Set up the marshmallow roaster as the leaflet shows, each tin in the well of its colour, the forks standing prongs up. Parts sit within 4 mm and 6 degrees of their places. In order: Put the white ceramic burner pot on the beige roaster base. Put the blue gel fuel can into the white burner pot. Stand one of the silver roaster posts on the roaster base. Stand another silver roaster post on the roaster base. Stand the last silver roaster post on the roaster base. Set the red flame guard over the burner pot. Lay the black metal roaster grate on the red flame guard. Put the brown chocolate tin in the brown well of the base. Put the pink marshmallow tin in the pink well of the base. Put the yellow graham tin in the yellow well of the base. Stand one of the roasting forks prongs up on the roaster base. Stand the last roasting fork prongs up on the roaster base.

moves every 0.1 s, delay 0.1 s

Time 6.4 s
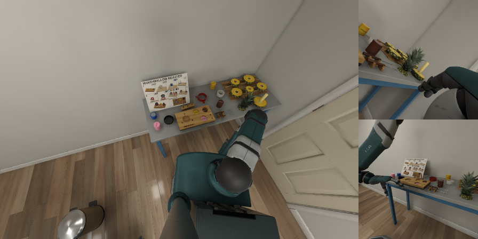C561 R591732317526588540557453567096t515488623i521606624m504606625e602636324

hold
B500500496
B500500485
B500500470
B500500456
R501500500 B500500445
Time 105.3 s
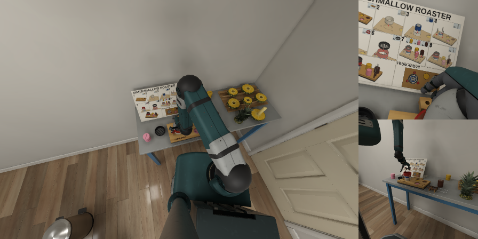C561 R486724358455589502503500600072t515488623i515606623m506544574e511591329

R462531503500491498500
R471529503500493498500
R481523502500495499500
R491513501500498499500
R497505500
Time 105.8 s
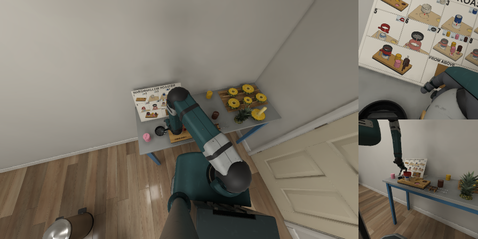C561 R472737359458591496491500600072t515488623i515606623m506544574e504603327

R500501500500500500500
hold
hold
R495504498500500501500
R489509497500499502500
R484514497500499502500
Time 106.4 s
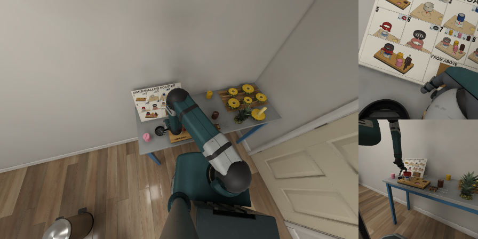C561 R470739358457590496490500600072t515488623i515606623m506544574e502606327

R482518497500499502500
R484519496500499502500
R488519497500499502500
R491517498500499501500
R493514499500499500500
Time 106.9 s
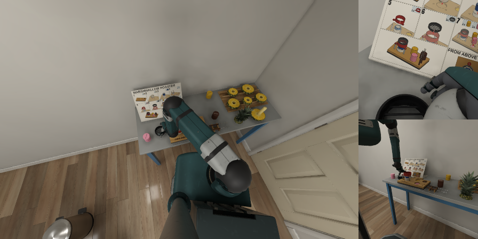C561 R462749356454589494488500599072t515488623i515606623m506544574e498617324

R496508500
hold
hold
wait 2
Rt500505501i500488502
hold
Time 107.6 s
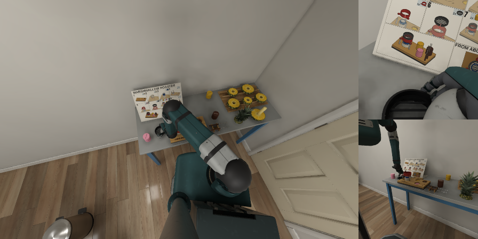C561 R461752356454589494487500599072t515488623i515606623m506544574e498619324

Rt500505501
Rt500505501i500496501
Rt500513503i500490502m500500498
Rt501520503i501482502m500500497
R500496500t501522503i501478501m500500497
R500488500m500500497
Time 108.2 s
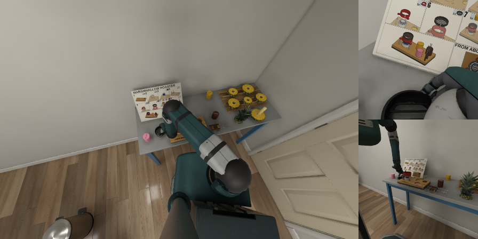C561 R461751356454589494487500599062t515493624i515597625m506544572e498618324

R501476500m500500497
R504464499m500500497
R507457499500501500500m500500497
R512453500500502500500
R517453499500503500500m500500497
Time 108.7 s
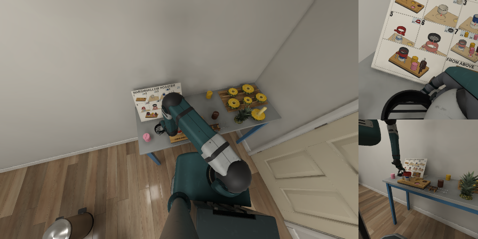C561 R463735356454589495488500599061t515494624i515597625m506544567e500599324

R522454498500504500500
R528460499500505500500m500500497
R536469499500507500500
R542480498499508500500
R547491498499510500500m500501499
